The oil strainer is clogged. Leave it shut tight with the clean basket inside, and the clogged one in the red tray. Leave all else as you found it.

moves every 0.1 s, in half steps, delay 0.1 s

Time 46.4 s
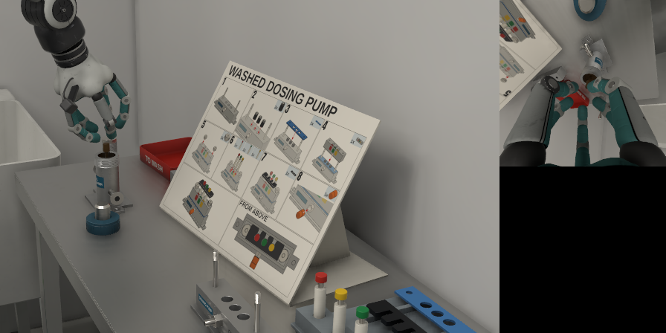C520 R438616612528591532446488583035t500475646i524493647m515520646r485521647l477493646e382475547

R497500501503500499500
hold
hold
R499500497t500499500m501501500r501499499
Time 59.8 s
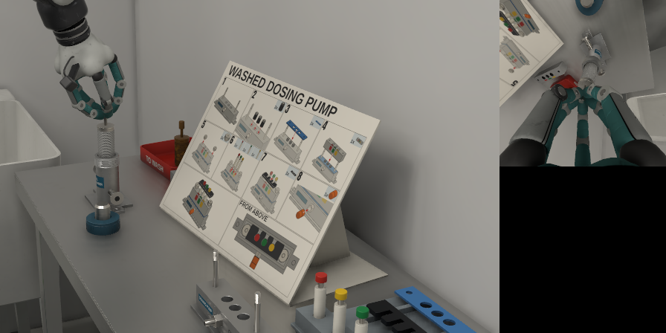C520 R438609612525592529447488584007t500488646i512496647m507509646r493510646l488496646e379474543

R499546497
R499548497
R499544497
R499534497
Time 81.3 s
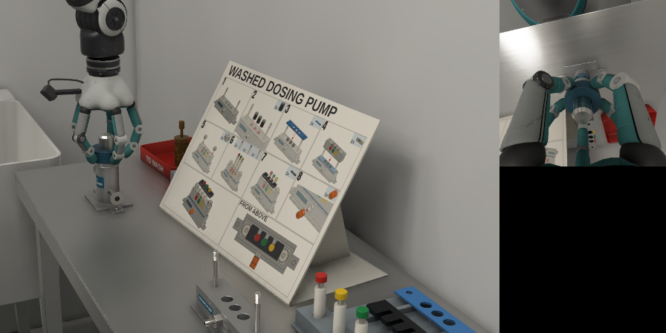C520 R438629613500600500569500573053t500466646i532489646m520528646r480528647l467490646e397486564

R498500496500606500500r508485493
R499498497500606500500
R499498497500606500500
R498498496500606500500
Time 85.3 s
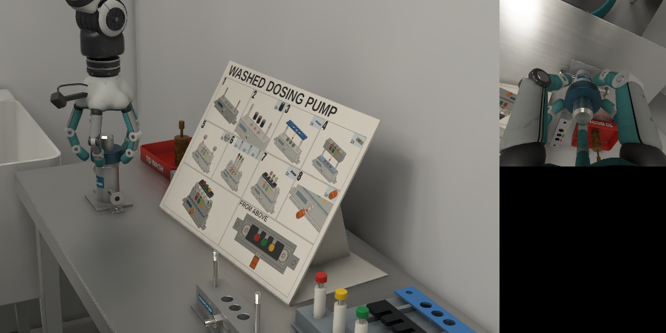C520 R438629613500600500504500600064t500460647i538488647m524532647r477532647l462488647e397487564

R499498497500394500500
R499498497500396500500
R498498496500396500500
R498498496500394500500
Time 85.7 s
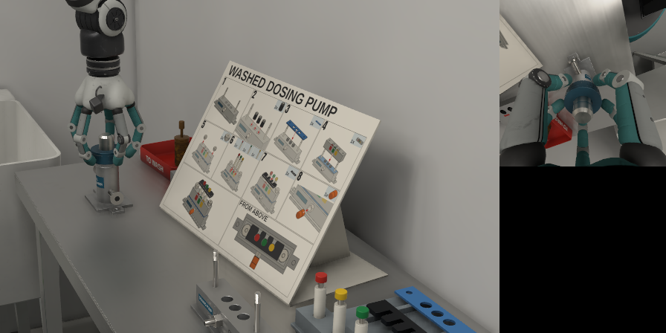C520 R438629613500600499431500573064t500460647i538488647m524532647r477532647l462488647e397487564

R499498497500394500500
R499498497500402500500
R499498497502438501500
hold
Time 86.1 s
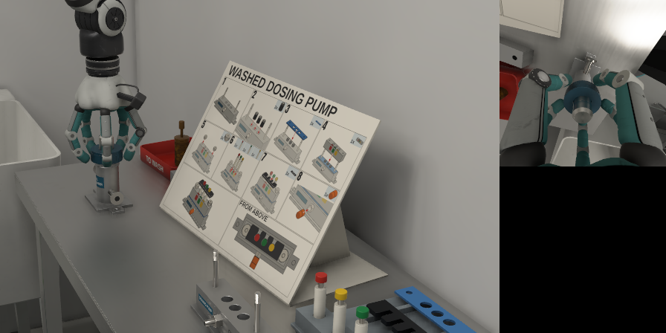C520 R438629613500600499400500504064t500460647i538488647m524532647r477532647l462488647e397487565

hold
R499498497500500500500
hold
Rt500502500i498500500m499499500r502498500l503501500
R499498497500504500500t500505500i495501500m497496500r503495500l506502500
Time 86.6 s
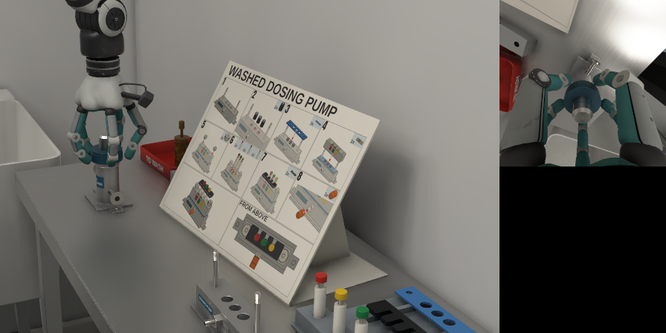C520 R438629613500600500400500494064t500460647i537488647m524532647r477532647l462488647e397487564

R499498497500508500500r503495500
R498498499500508500500t500505500i495502500m497496500r503495500l506502500
R499498497500508500500t500502500i495502500m497496500r501499499l501500499
R499500497501508498500t500501500i499501500m499500500r501498499l503500499
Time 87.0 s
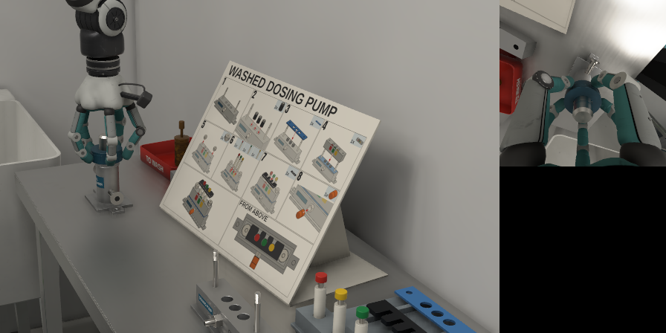C520 R438629613500600499400500499055t500464647i534489647m521529647r480529648l466490648e397487564

R499500497501514498500t500505498i493503497m496495498r505492497l509502497
R499500497500548500500t500509497i488504495m493490495r509487495l515504495
R499500497500586500500t500512495i484506493m490487493r511484493l518505493
R499498497500602500500t500511496r510485493
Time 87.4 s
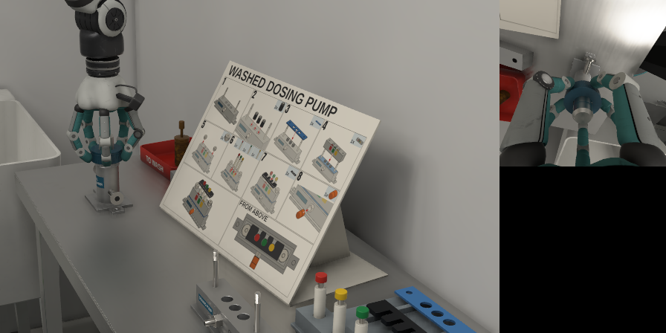C520 R438629613500600499403500525053t500466646i532489647m521528646r480528647l467490647e397487564

R499498497500604500500m490488494
R499498497500606500500
R499498497500606500500r509485493
R499498497500606500500
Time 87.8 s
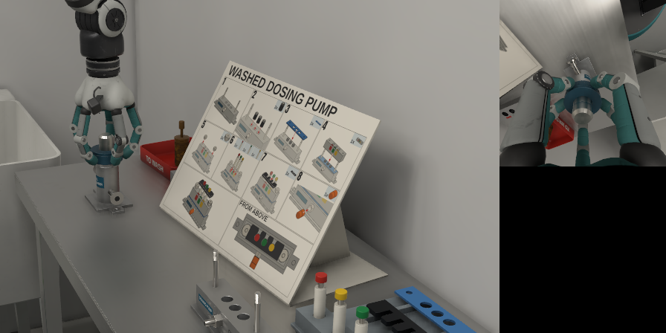C520 R438629613500600500450500586053t500466646i532489646m520527646r481528647l467490647e397487565

R499498497500606500500
R499498497500606500500
R499498497502604501500
R499498497502604501500
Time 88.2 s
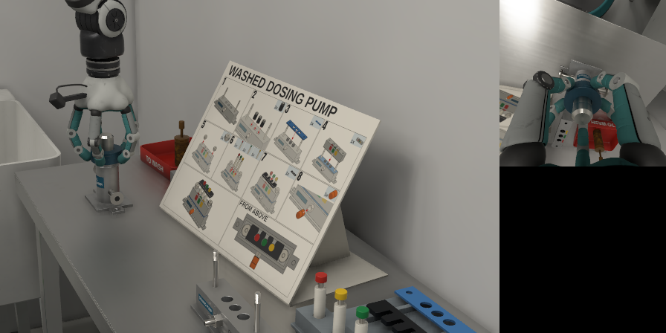C520 R438629613500600500526500596052t500466646i532489646m520527646r480528647l467490647e397487565

R499498497500606500500
R499498497500606500500
R499498497500606500500
R498498496500606500500
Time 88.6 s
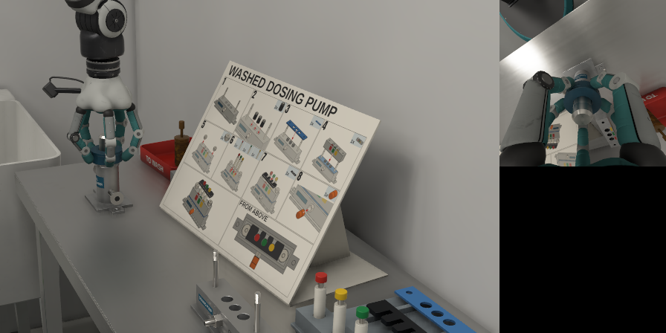C520 R438629613500600500587500549052t500466646i532489646m520527646r480528647l467490647e397487565

R498498496500604500500
R499498497500604500500
R498498496500606500500
R498498496501606498500
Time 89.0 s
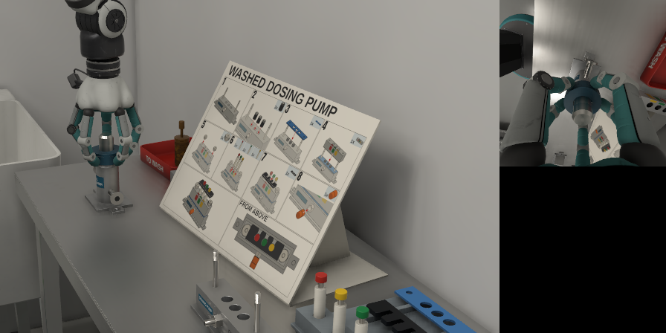C520 R438629613500600500596500473052t500466646i532489646m520527646r480528647l467490647e397487565

R498498496501606498500
R498498496500606500500
R499498497500606500500
R499498497500604500500r508484493
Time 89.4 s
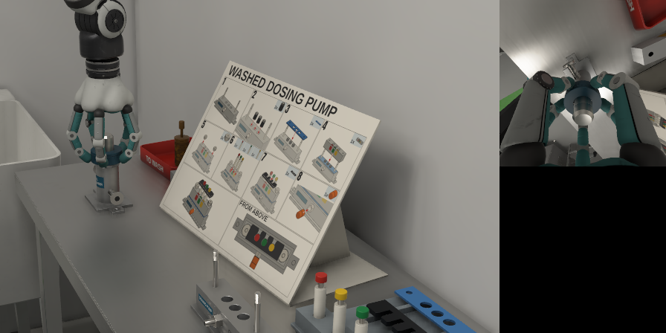C520 R438629613500600500547500412052t500466646i532489646m520527646r480528647l467490647e397487565

R498498496500604500500
R498498496500606500500
R499498497500598500500
R499498497500562500500
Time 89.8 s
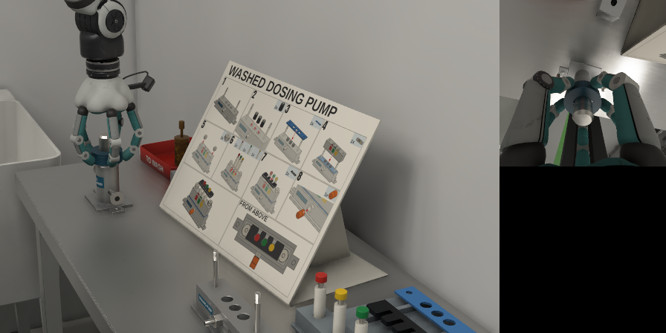C520 R438630613500600500471500404052t500466646i532489646m520527646r480528647l467490647e397487565

hold
hold
hold
R498498496500496500500t500506498i492504497m495494497r504492497l508503497
R498498496500494500500t500499500i499500500m500499500r501500500l501500500
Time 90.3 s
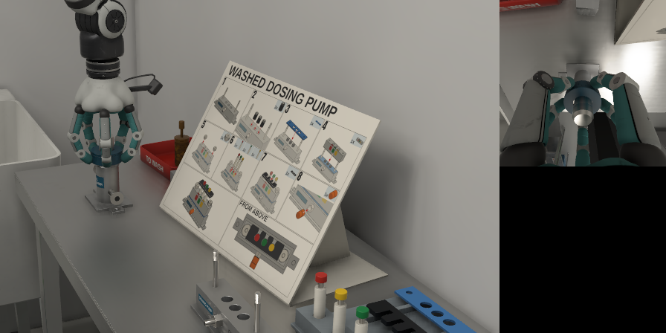C520 R438630613500600500455500411052t500466646i532489646m520527646r480528647l467489647e397487565

R499498497500492500500i500499500m501500500r500501500l499500500
R499498497500486500500i501500500m501501500
R499498497500452500500t500500499i501500500r500501500
R499498497500414500500t500499500m501501500r500501500l499500500
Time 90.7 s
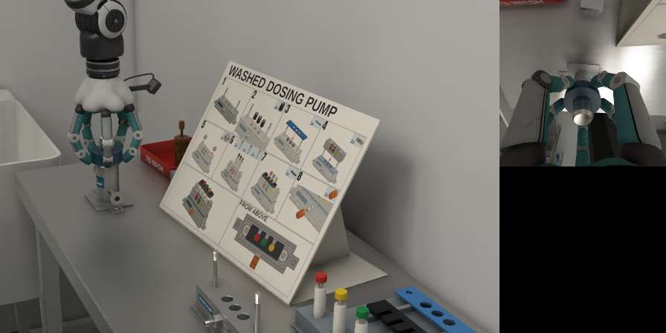C520 R438629613500600500461500408056t500464647i534488647m521529646r479529647l465488647e397487565

R499498497501396498500t500496500i503499500m502503500r498503500l497499500
R499498497501394498500m502502500l496499500
R499498497500394500500t500498500
R499498497500394500500m501501500
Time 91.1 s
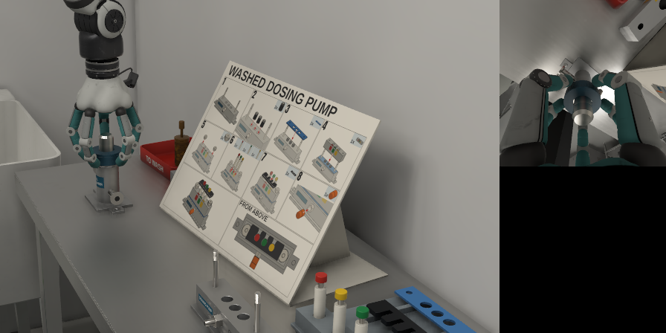C520 R438629613501600500531500405062t500460646i536488647m523531646r478531647l463488647e397487564

R499498497500394500500i501500500
R498498496500394500500m500501500l500500499
R498498499500394500500
R498498499500396500500
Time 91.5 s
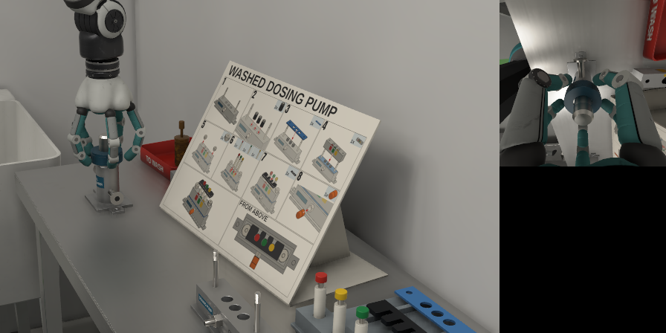C520 R438629613500600500590500456064t500460646i538488647m524532646r477532647l462487647e397487564

R499498497500396500500
R499498497500394500500
R499498497500394500500
R499498497500394500500
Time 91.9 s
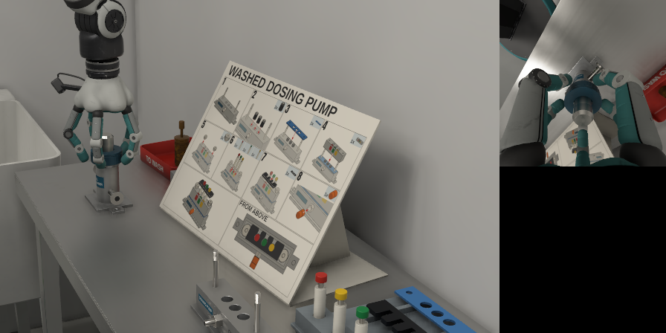C520 R438629613500600500594500533064t500460646i538488647m523532646r477532647l462488646e397487564

R499498497500394500500
R499498497500394500500
R499498497500394500500
R499498497500394500500
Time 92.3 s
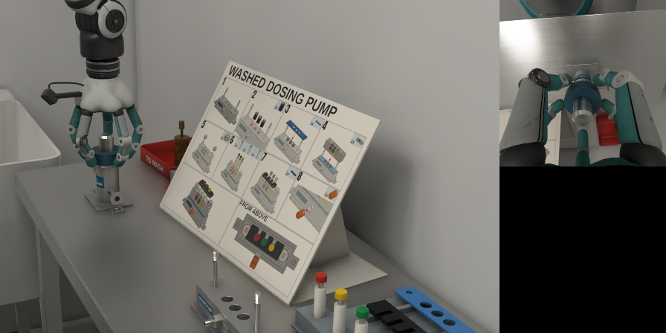C520 R438629613500600500542500591064t500460646i538488647m523532646r477532647l462488646e397487565

R499498497500394500500
R499498497500394500500
R499498497500394500500
R498498499500394500500
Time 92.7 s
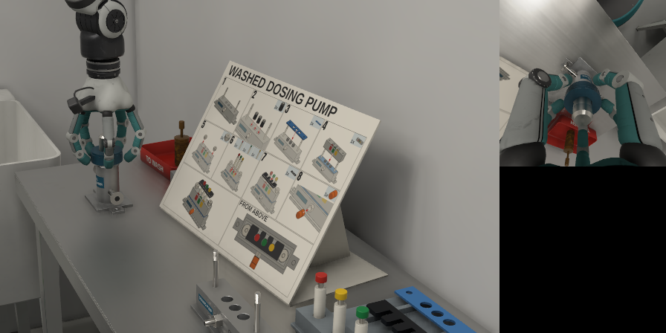C520 R438629613499600500464500593064t500460646i538488647m523532646r477532647l462488646e397487565

R498498499500396500500
R499498497500396500500
R499498497500394500500
R499498497503400499500
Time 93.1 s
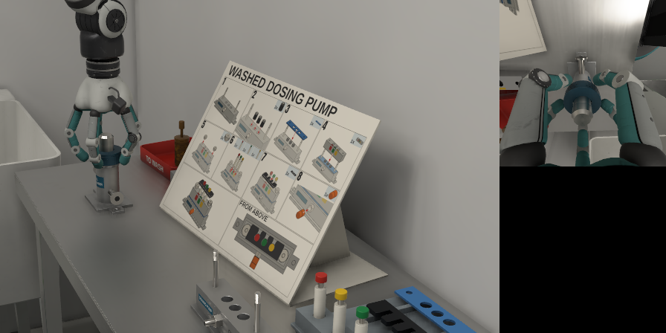C520 R438630613500600499408500540064t500460646i538488647m523532646r477532647l462488646e397487565

R499498497503438499500
R499498497500478500500
hold
hold
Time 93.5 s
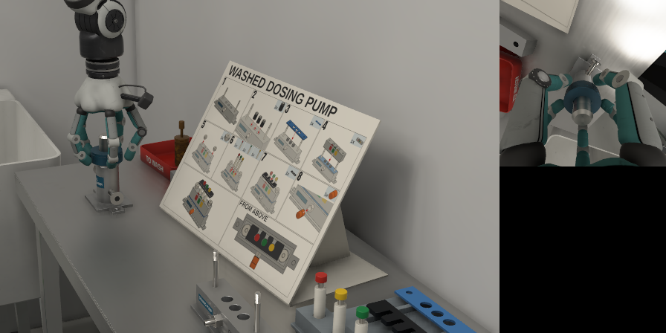C520 R438629613500600500400500493064t500460646i538488647m523532646r477532647l462488646e397487565

R499498497500504500500t500501500i498501499m499499500r502497499l501500500
R499498497500508500500t500505500i494502499m497496500r504495499l504501500
R499498497500510500500i495502500
R499498497500508500500t500505500i496501500m497496500r503496500l504501500
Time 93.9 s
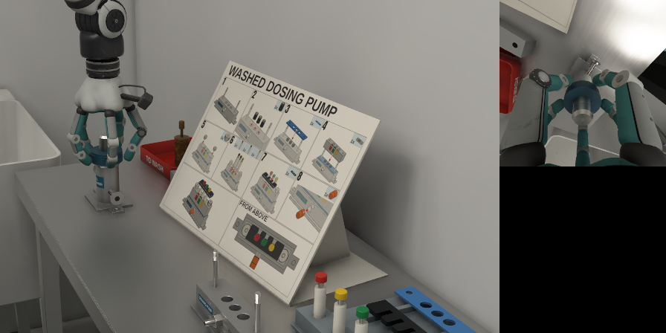C520 R438630613500600499400500496060t500462646i536488646m522531646r479530647l463488646e397487565

R499498497501508498500t500499500i501500500m497496500r499500500l504501500
R499498497501514498500t500499500i501500500m500499500l504501500
R499498497500546500500t500507498i491503497m495493497r505492497l507502498
R499498497500578500500t500518493i477508490m486481489r514480489l521507490
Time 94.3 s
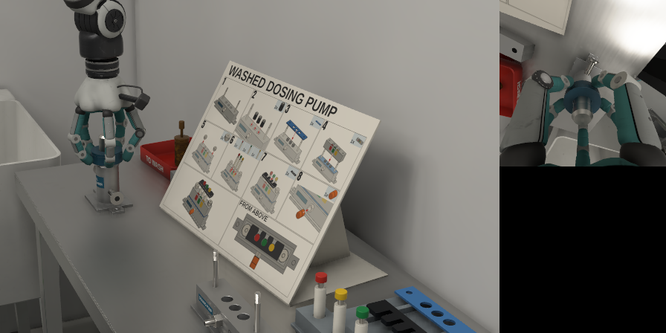C520 R438629613500600499400500504056t500463647i534489647m521528647r479530647l466489647e397487565

R499498497500594500500t500527487i465511480m478471480r521470480l534510480
R499498497502596501500t500528486i464512478m477470478r523469478l536510479
R499496497502596501500
R499496497500598500500i465511479
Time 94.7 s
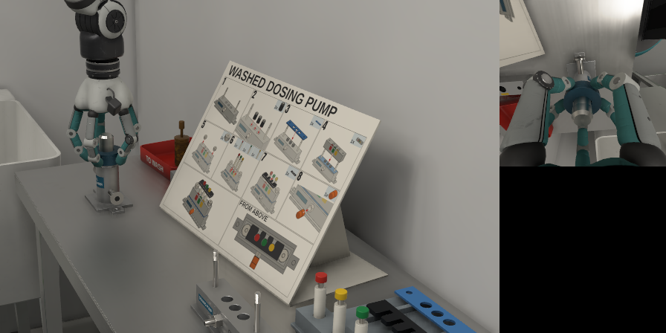C520 R438630613500600499423500563051t500466646i532490646m520526646r480527646l467490646e397487565

R499496497500598500500t500526487
R499496497500596500500
R499496497500596500500
R499496497500598500500
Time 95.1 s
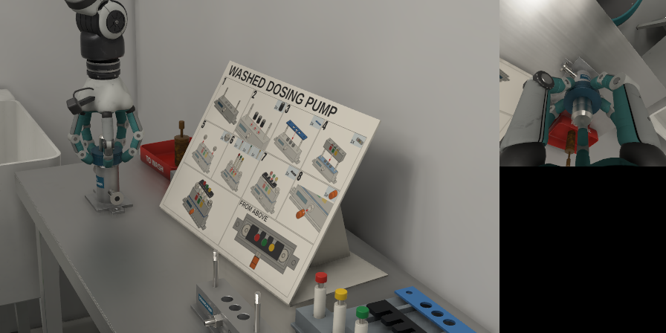C520 R438630613499600500485500599051t500466646i532490646m520527646r480527646l467491646e397487565

R499496497501598498500
R499496497501596498500
R498496496500596500500
R499496495500594500500
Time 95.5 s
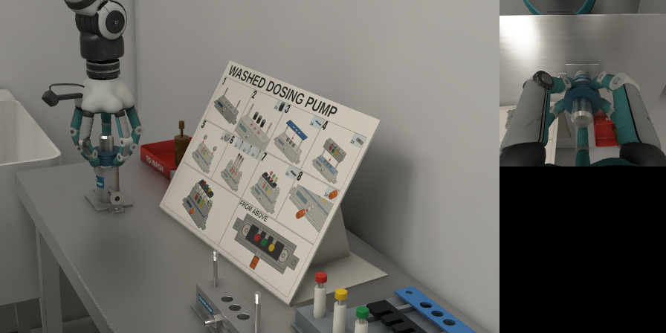C520 R438630613500600500554500584051t500466646i532490646m520527646r480527646l467491646e397487565

R498496496500580500500
R498496496500562500500
R498496496500554500500
R498496496500552500500
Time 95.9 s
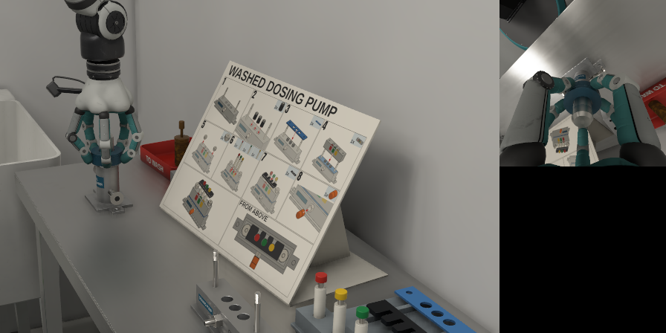C520 R438630613499600500592500538051t500466646i532490646m520527646r481527646l467491646e397487565

R498496496500552500500
R498496496500554500500
R498496496500554500500
R498496496500552500500
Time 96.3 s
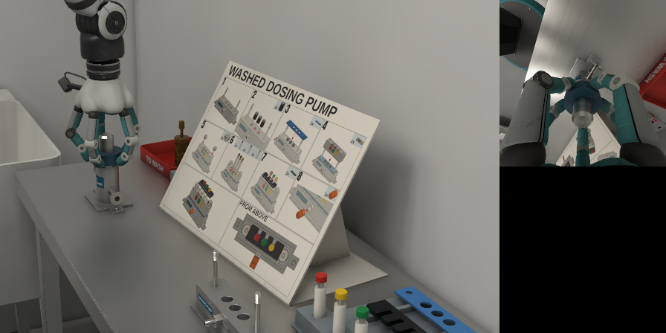C520 R438630613500600501600500499051t500466646i532490646m520527646r481527646l467491646e397487565

R498496496500552500500
R498496496500552500500i465513479r521469479l535508481
R498496496500554500500
R499496497500554500500
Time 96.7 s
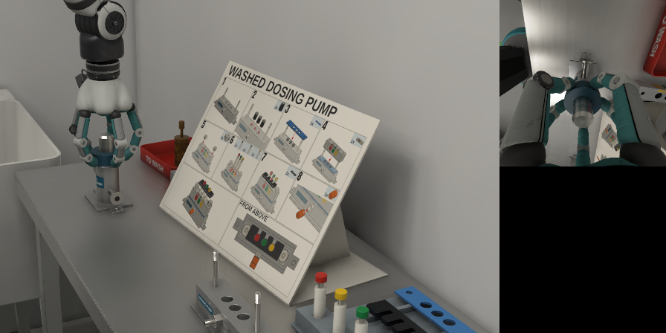C520 R438630613500600501592500461051t500466646i532489646m521526646r482528646l468492645e397487565

R499496497500554500500m474473479r519468479l535505481
R499496497500556500500i466519478m471475478r516466479l536501480
R499496497500556500500i467522478m469477479r513464479l536498481
R499496497500556500500i468524478m467478479r510463480l536495481
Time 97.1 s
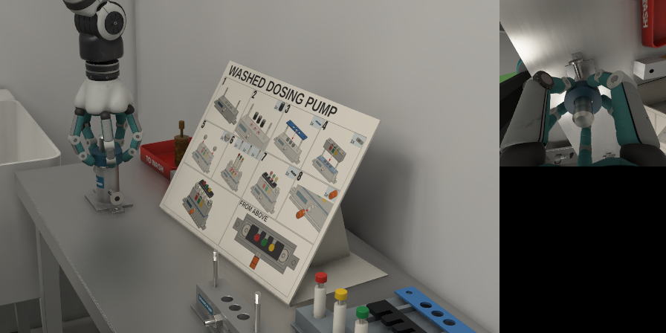C520 R438630613500600501571500429051t500467646i530483646m526522645r488531645l467497645e397487565

R499496497498544499500t500527486i470527478m465480478r508462479l537492480
R498494496498532499500i473530478m464483479r506460478l539488480
R499498497500498500500i474532479m463485480r504458479l540485480
Ri475533478m462486479r503457478l540483479
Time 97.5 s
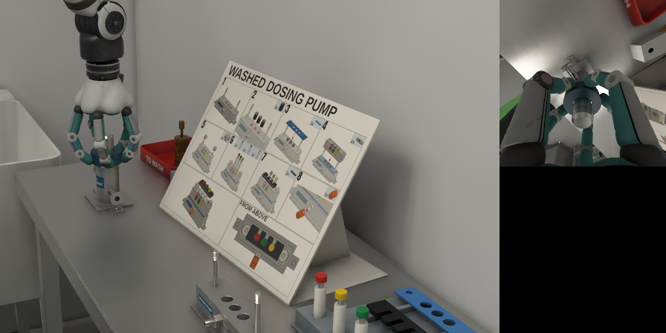C520 R438630613501600500549500413051t500467646i527481645m527518645r490532645l466500645e397487565

Ri475532479r504457478l541484479
R496498495m464486479l542485478
Rm463487480r505457477l543485478
R499498497500500500500
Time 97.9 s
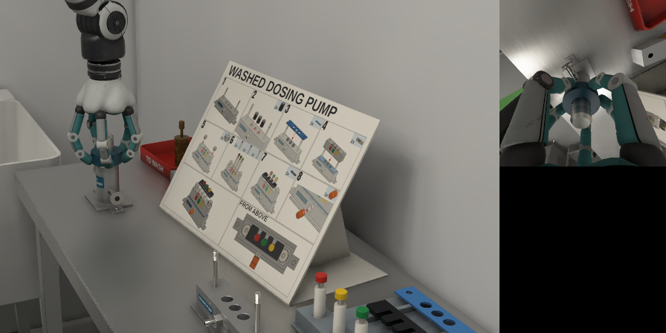C520 R439630613500600500556500417050t500467646i529489645m524520645r486531646l464496645e397487565

Ri474526479m462488479r505456476l543485477
Ri474517482m464488480
Ri477499490m472485483r506460478l543490477
Ri482486497m491481490r504463479l541498478
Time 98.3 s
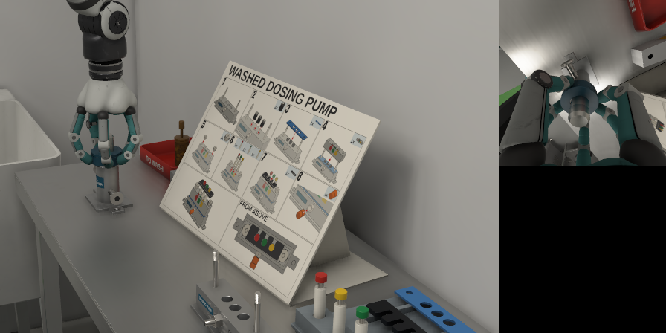C520 R439630612500600500559500419049t500462646i526514638m503529642r485526645l465488646e398487565

Rt500532485i480484496m505481497l541501478
Rt500527488i483487496m503486497r505470484l535504482
R492500505t500511497i494498498m500495499r502488496l514501496
R491500504501506498500t500501500i499501499m498500499r500501500l500499500
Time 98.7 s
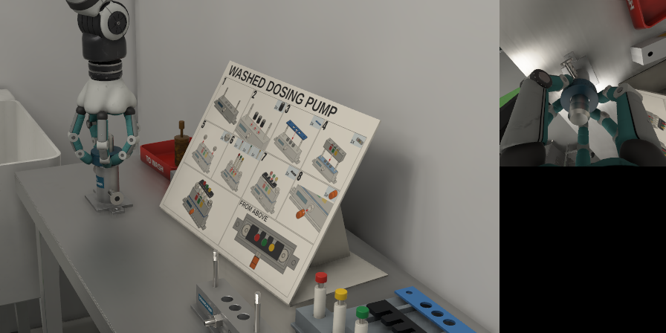C520 R439630612500600500558500418049t500461647i527512640m498528641r484525645l465488646e398487565

Rt500499500i499500499m499500499l500498500
Ri499499500m499499499r499499500l500497500
Rt500498500i499499500m500499499l500499500
R495498501t500497500i501498500m501500499r498499500l498499500
